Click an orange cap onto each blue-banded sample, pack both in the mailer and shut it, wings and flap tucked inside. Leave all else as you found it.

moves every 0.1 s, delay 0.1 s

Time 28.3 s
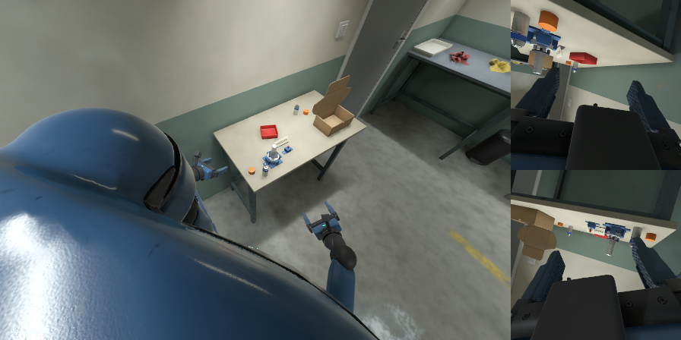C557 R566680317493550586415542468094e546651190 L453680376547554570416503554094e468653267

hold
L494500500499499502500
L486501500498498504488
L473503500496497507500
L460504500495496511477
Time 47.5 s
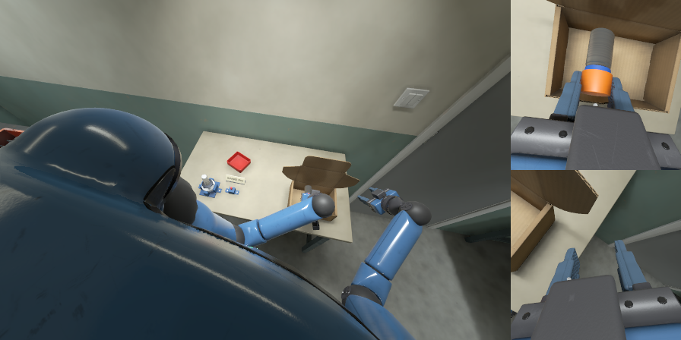C557 R624675333499577564580462547050e574648236 L561683330510589544598500478038e483652279

L502530511488500503500
L501529505494500501500
L499525500
L498520497
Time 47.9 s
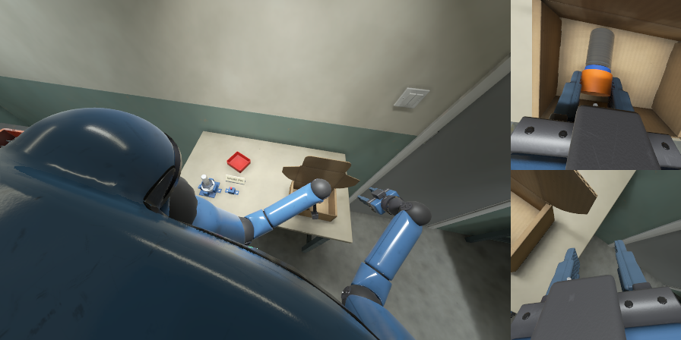C557 R624675332499577564580462547050e574648236 L562697335506597525598500479038e488650284

L498516495
L499513495
L499516494
L499517497
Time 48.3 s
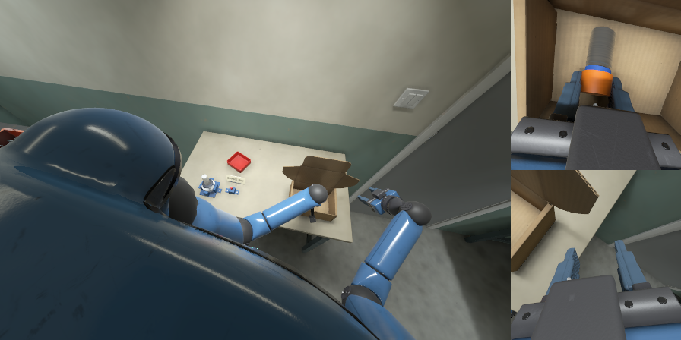C557 R624675333499577564580462547050e574648237 L562704334506596527598500479038e487650284

L500515499
L500511500499500500514
L499505500
L499502500
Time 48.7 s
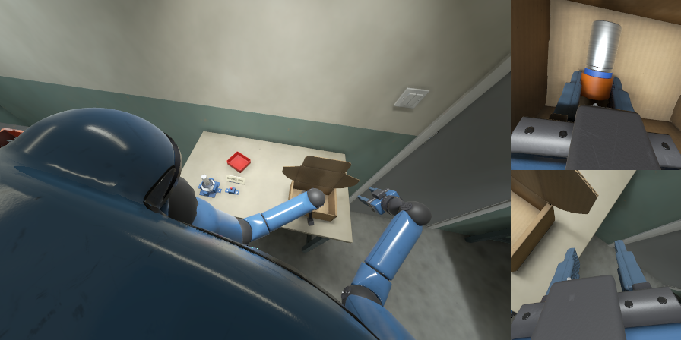C557 R624675333499577564580462547050e574648236 L562710333506596526598500479038e486650283

hold
hold
hold
hold
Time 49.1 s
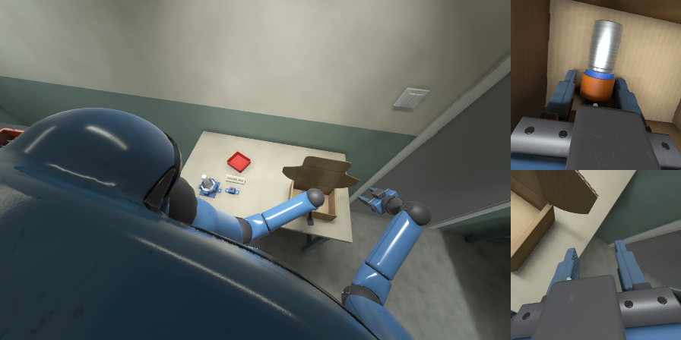C557 R624675333499577564580462547050e574648236 L562710333506597525598500478052e486650283

hold
hold
L500491500
L500481500
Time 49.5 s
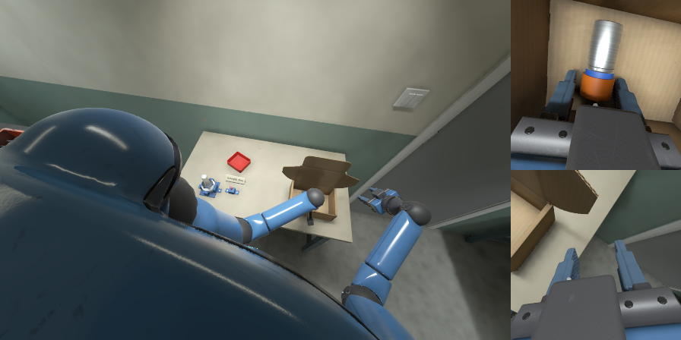C557 R624675333499577564580462547050e574648236 L562710333506597525598500478052e486650283

L500469500
L498459500499499500500
L486457504497495497500
L471462509494490493505
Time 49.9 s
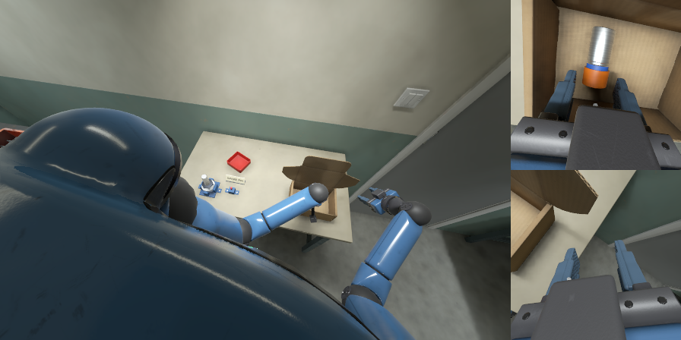C557 R624675333499577564580462547050e574648236 L562697333506597525598499479052e487650284

L457473514492484490500
L448483518491480489500
L444490519491478491500
L444493520490476492500
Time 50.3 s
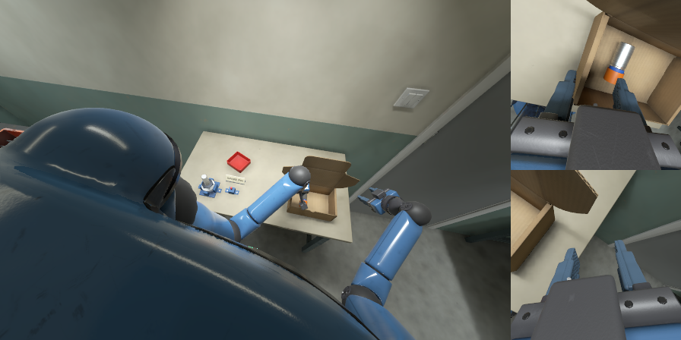C557 R624675333499577564580462547050e574648236 L545684338516597517599484502052e476652282

L447498523488472492500
L452503529485469492505
L466509539482468491500
L483514548479469490500
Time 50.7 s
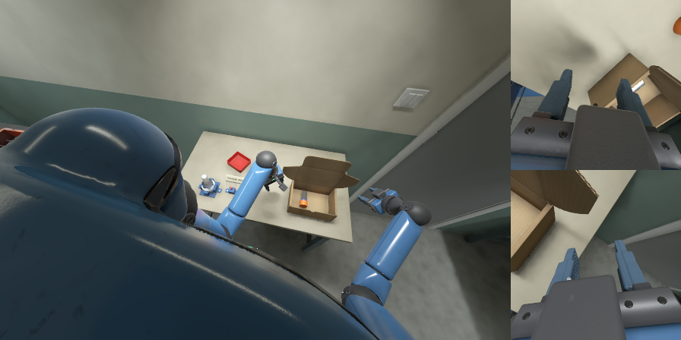C557 R624675333499577564580462547050e574648236 L522683349524597507586476545062e469653281

R500500501 L504514552480472489500
L522511552482475488500
L537508546484477488500
L546505539486478489500
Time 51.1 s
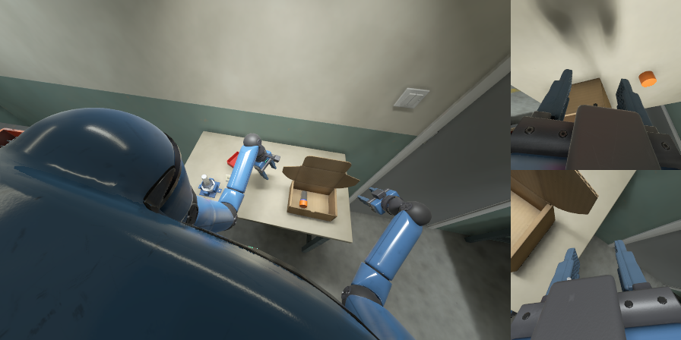C557 R624675333499577564580462547050e574648236 L522689370541591491554484582062e473649300

L553504529488477491500
L556504520490476492500
L551506511493477493500
L541508504496479495500
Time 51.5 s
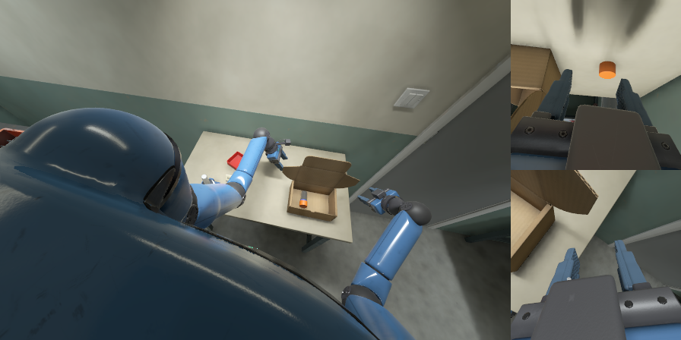C557 R624675333499577564580462547050e574648236 L543691385557582491521496598062e481641315

L529507500498484496500
L519505499499490497500
L510502499
L503500499
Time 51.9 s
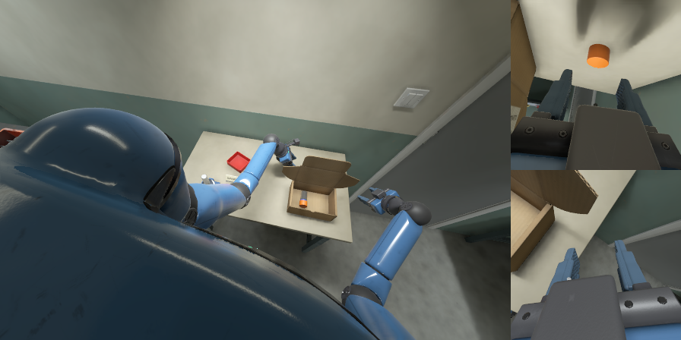C557 R624675333499577564580462547050e574648236 L557694386563578502496501600062e484641314

hold
hold
L505506500
L510513500501499501500
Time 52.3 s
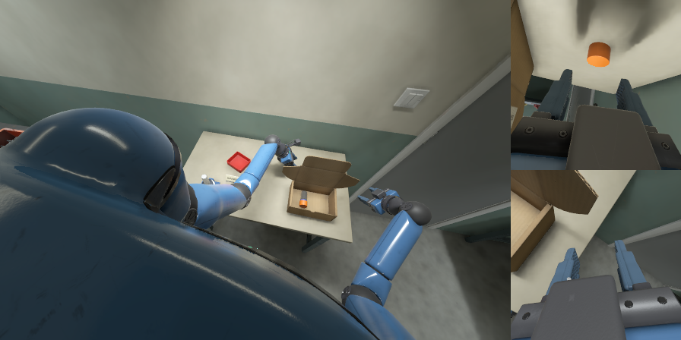C557 R624675333499577564580462547050e574648236 L558694386563577502495501600062e485641314

L514518500
L516522500
L514522500
L510520500
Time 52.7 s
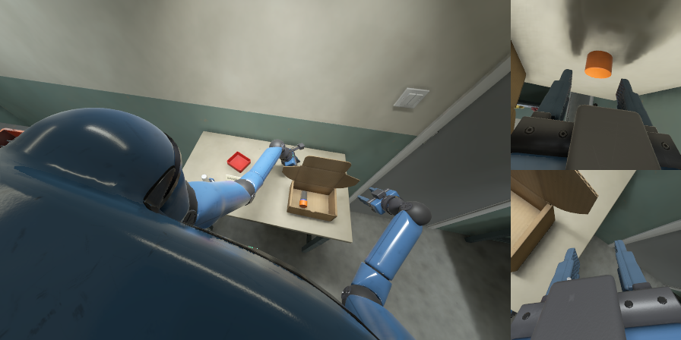C557 R624675333499577564580462547050e574648236 L564703386563578503495500600062e488639316

L507516500
L505512500501500500460
L503507500501500500460
L501503499500500500460
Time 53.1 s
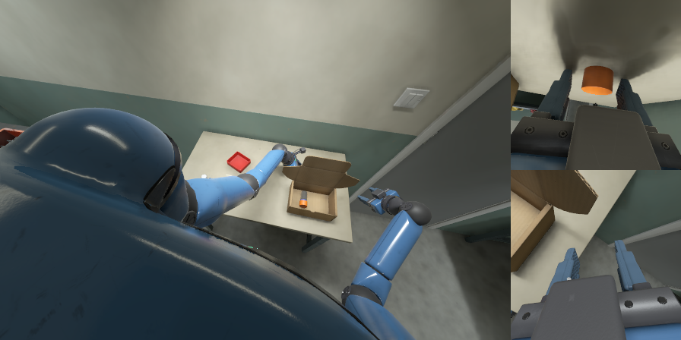C557 R624675333499577564580462547050e574648236 L567710386563578504495499600062e492635320

L500500500
L500500500500500500460
L500500500500500500460
L500500500500500500490
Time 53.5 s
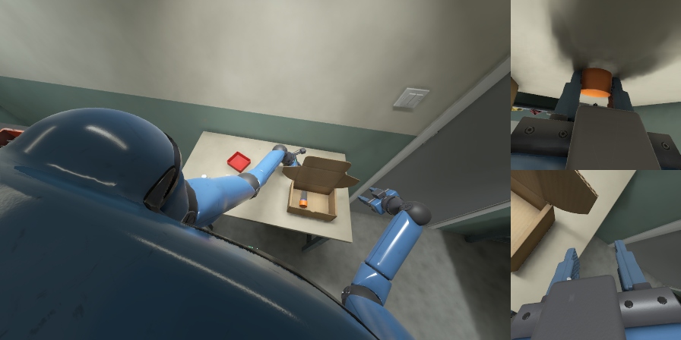C557 R624675333499577564580462547050e574648236 L567710386563578504495499600038e493635320

L500500500500500500490
L500500500500500500490
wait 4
L500490500
L498479500
L489469500498502500500
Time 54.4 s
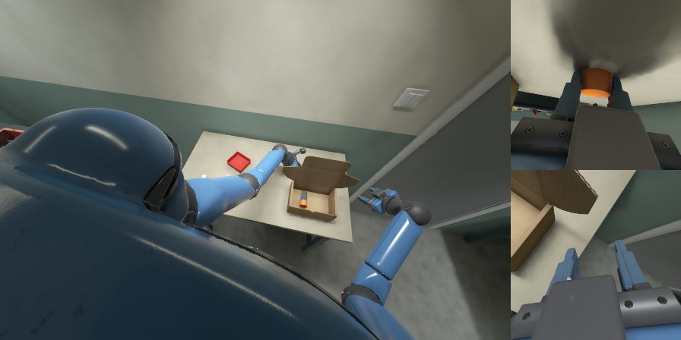C557 R624675333499577564580462547050e574648236 L567709386563578504495500600038e492635320

L477464499496503499500
L460467498495504498500
L446472497494505498500
L440476495494502498500
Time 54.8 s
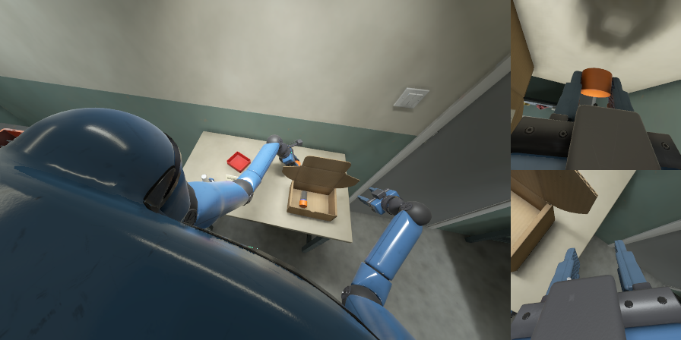C557 R624675333499577564580462547050e574648236 L557695386563577498498504600038e485640316

L438478492495498498500
L438480490497494498500
L439481488499491499500
L440481486501488500500
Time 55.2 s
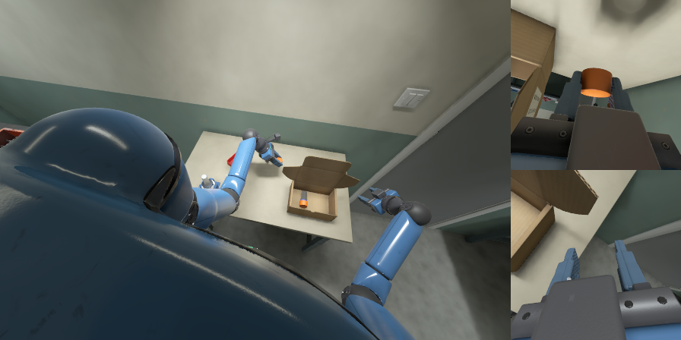C557 R624675333499577564580462547050e574648236 L530685383566575495496510599038e473646308

L440481485502486500500
L440480484502484500500
L440480484502483500500
L440480482503483501500
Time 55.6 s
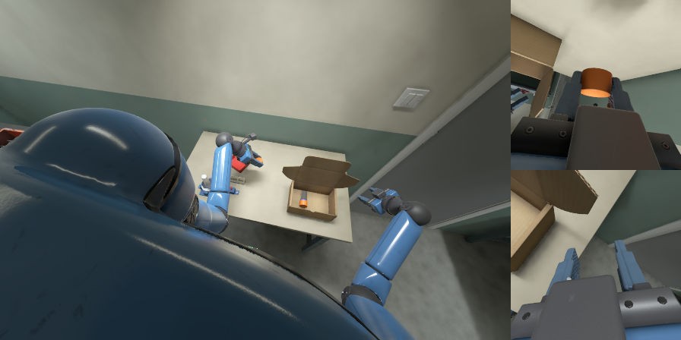C557 R624675333499577564580462547050e574648236 L504676376565575511475508596038e465652292

L440480481504482502500
L441481480504481502500
L440483479503481502500
L439486479503481503500
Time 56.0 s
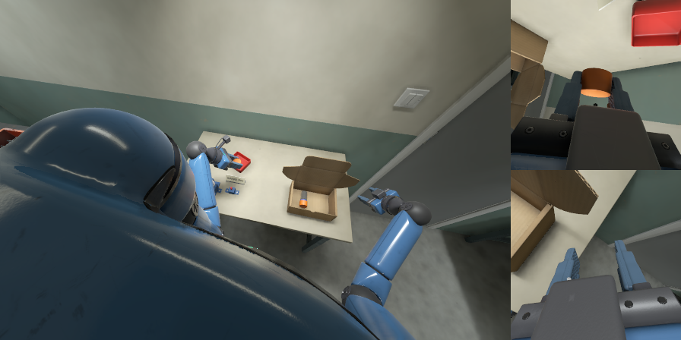C557 R624675333499577564580462547050e574648236 L478667368558575533449502586038e463654277

L438489478503481504500
L437495476502482504500
L437501475501482503500
L438508475500482503500
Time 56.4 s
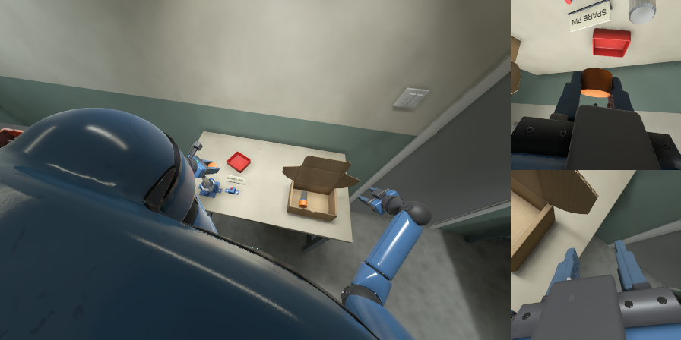C557 R624675333499577564580462547050e574648236 L450662358543575550427495568038e467654270

L440516475499483502500
L445527475498484501500
L450536476497484499500
L458539480497486498500
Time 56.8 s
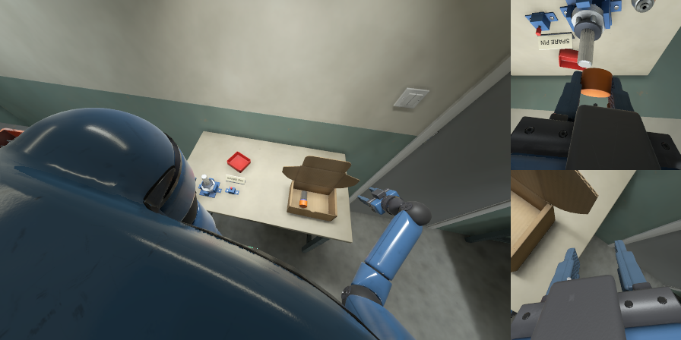C557 R624675333499577564580462547050e574648236 L425669346527576559412494548038e470653269

L467537483497488498500
L477528487498491499500
L485518492499494499500
L493509496
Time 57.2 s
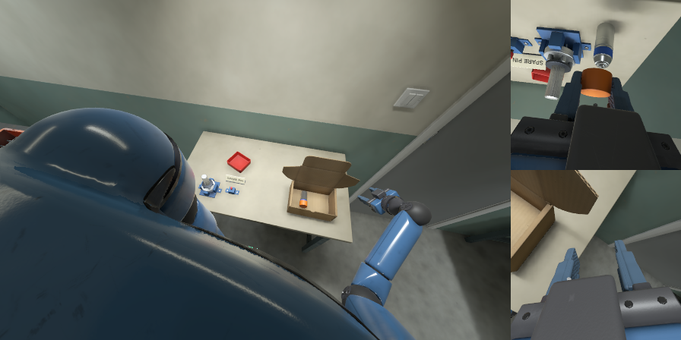C557 R624675333499577564580462547050e574648236 L411684338519578560405499532038e470653270

hold
hold
hold
L502501508
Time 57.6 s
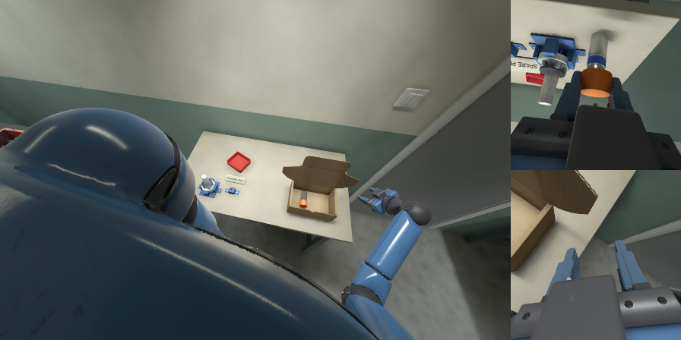C557 R624675333499577564580462547050e574648236 L409686338518578560404500529038e470653270

L504501517
L506502524
L507504525
L506509518
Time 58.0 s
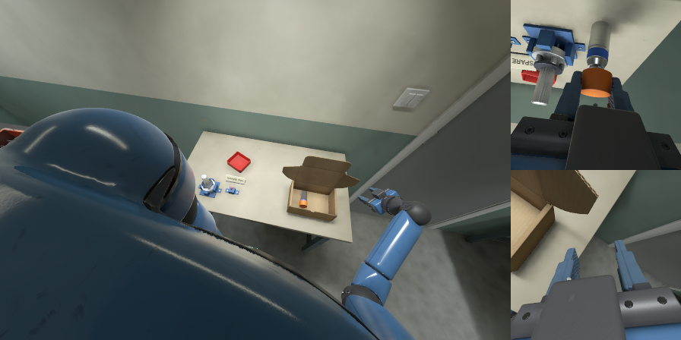C557 R624675333499577564580462547050e574648236 L411687346518578560404500530038e468654270

L503514509
L501516503
L500516500
L500516500
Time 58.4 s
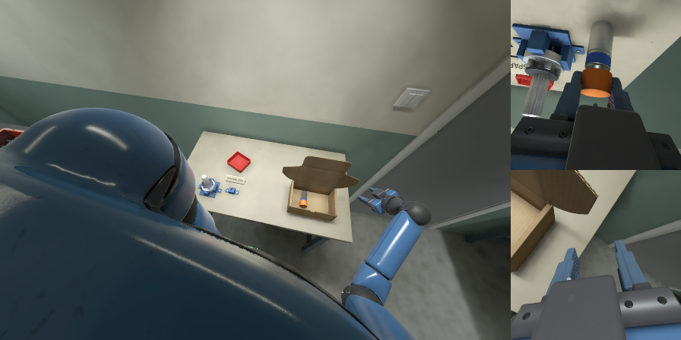C557 R624675333499577564580462547050e574648236 L412693349518578560404500530038e468654270

L500515501
L500514501
L500517501
L500518501
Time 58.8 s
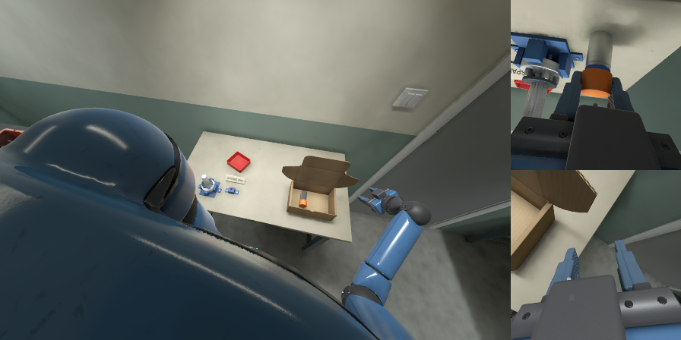C556 R624675333499577564580462547050e573648237 L411697351518577562404499530038e467654272

hold
hold
hold
hold
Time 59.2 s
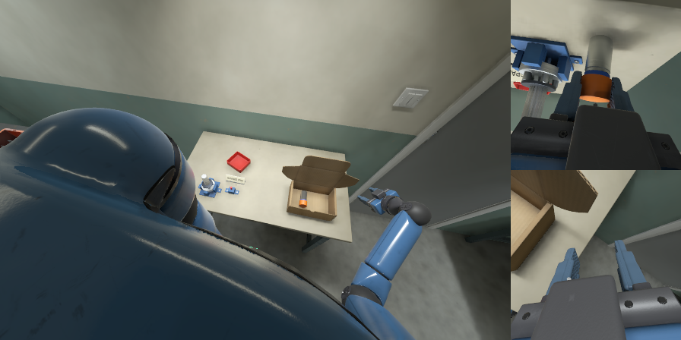C557 R624675333499577564580462547050e574648237 L411698350519577561404500530038e467654271

L500502501
L500492500
L500478500
L499466497
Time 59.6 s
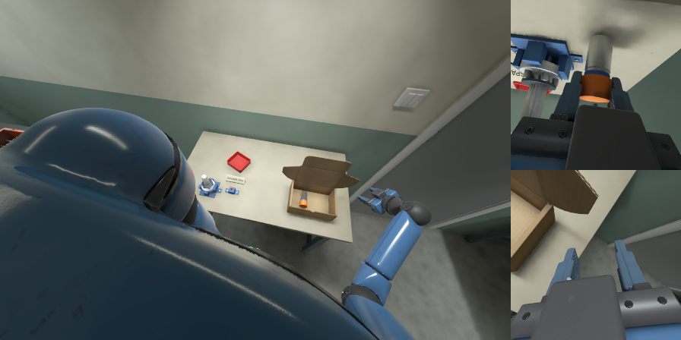C557 R624675332499577564580462547050e575648236 L412696349518578560404500529038e468653270

L497464486500500500500
L494468477
L493480477
L494491482
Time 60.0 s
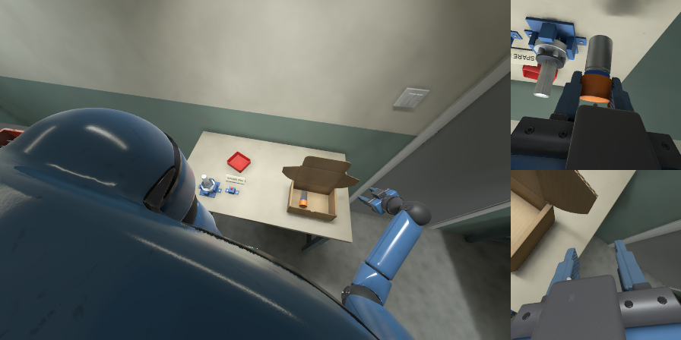C557 R624675333499577564580462547050e574648236 L410682343518578560404500529038e468654271

L496497490
hold
hold
hold
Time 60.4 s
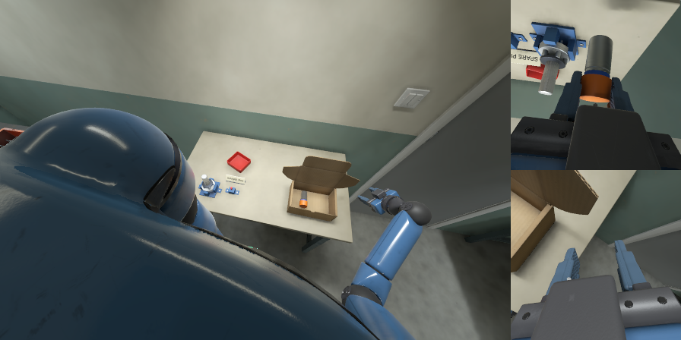C557 R624675333499577564580462547050e574648236 L409681339518578560404500529038e469654271

R499496502500497505500 L502497507501504503500
R497492506499493510500 L505494517502509506500
R497488511496488514500 L508491529504516510500
R496484514494484517500 L509489539506522514500
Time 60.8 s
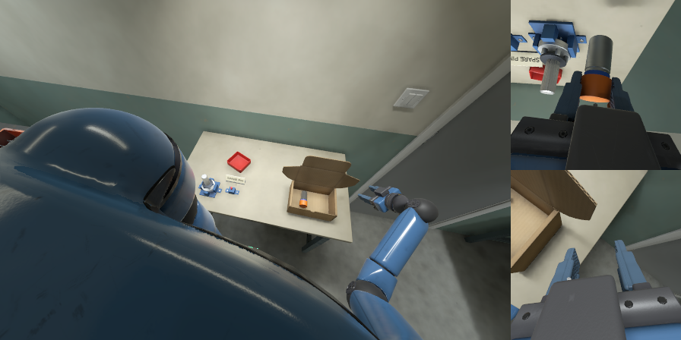C557 R623672335486577562580471553050e578646239 L410679345519578560408493538038e467654272

R498480515492481516500 L510486550508526519500
R499479514493479515500 L510482558510528524500
R496482516499481516500 L514479560511528526500
R493487516505486518500 L522479554511526525500
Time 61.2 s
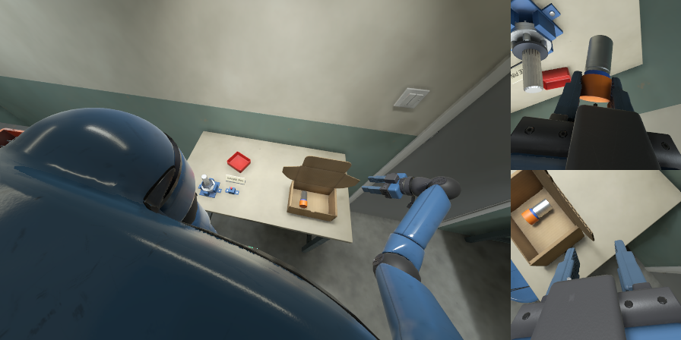C557 R622664341451575546564495576050e594632255 L415673367519577561437462568038e459653277

R493491512508492516500 L540483538507523519500
R496495507507497511500 L556487520502520513500
R498499502504500506500 L564491505499517509500
L566494495497515506500
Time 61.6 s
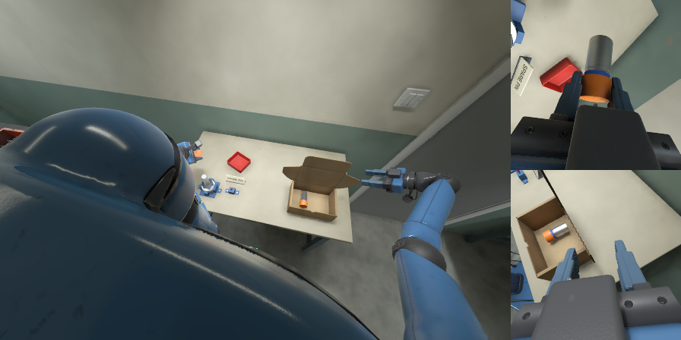C557 R620661346433558546556500583050e603620262 L434666382519578560475445579038e458653283

R500500499 L565496488496514504500
L564497484496514504500
L563498480495514504500
L563500475495514505500
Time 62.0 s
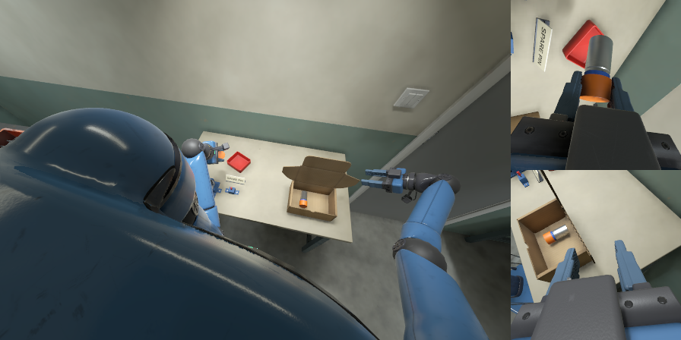C557 R619660346432557546557500582050e603620262 L463665377524583550497449586038e463653279

L561500471496515506500
L559500468496516507500
L557501466496517508500
L556503465497518509500
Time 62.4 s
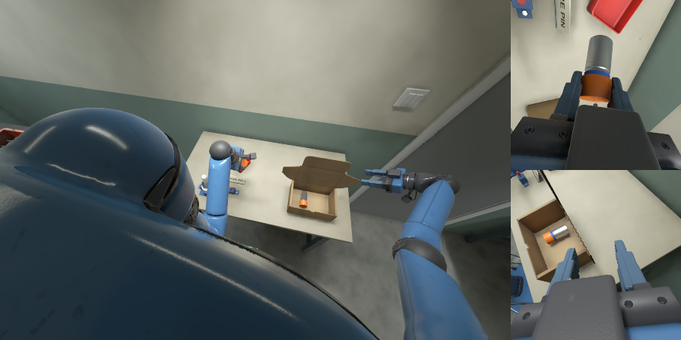C557 R619661346432557546557500582050e603620262 L489665365525589539523455587038e464654274

L555505464498519510500
L554506464500521511500
L555508466502523512500
L556510468504524513500
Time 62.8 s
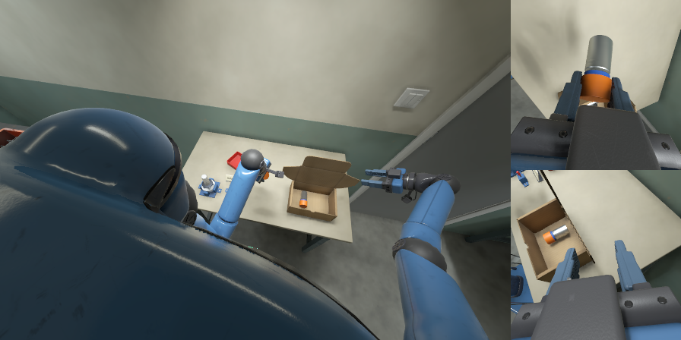C557 R619661346433557546557500582050e603620262 L514668350520593531555463575038e465654273

L556511470507526513500
L557511473509527513500
L559511476510528513500
L560510479512529513500
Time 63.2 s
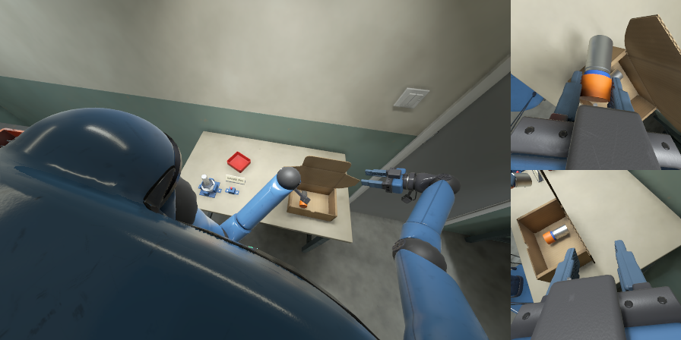C557 R619661346433557546557500582050e603620262 L539673337514593535586471543038e470653277

L560510480513529513500
L558510481513528514500
L552508483512525513500
L543506486510520511500
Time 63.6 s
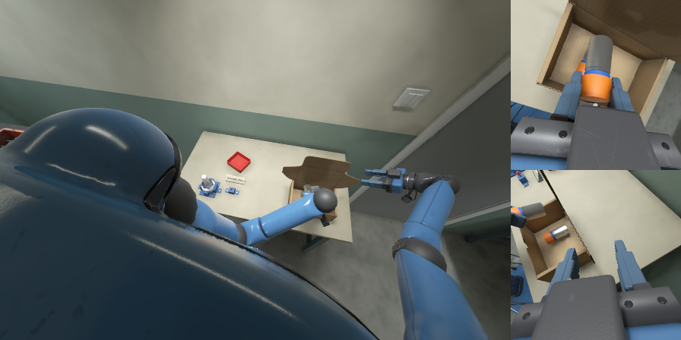C557 R619661346433557546557500582050e603620262 L565678329512588547599488498038e484651279

L530505491507514508500
L518503495505509505500
L509501497
hold
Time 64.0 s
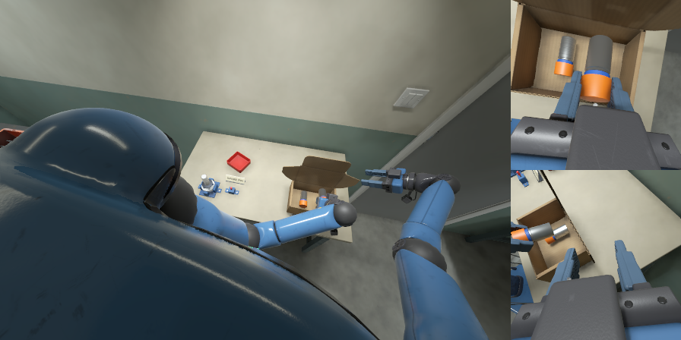C557 R619661346432557546557500582050e603620262 L577680326512584553598500479038e493649279

L499498500500500500500
hold
L500499500
L500501501500500500500
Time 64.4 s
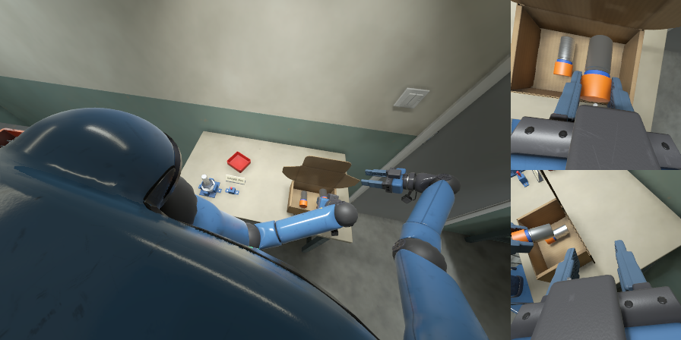C557 R619661346432557546557500582050e603620262 L577680325512584553598500479038e494648279

L501505505496500501500
L502510510490500502500
L503518517484500504500
L504525521481500505500
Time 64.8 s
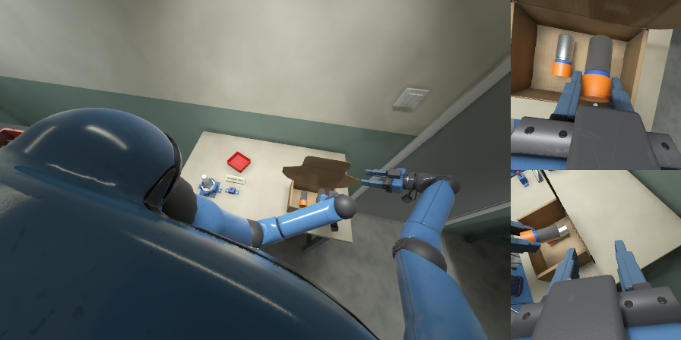C557 R619660346433557546557500582050e603620262 L578683329510590543598500478038e496647281

L503530516485500503500
L501531508492500501500
L500527501497500500500
L499521497
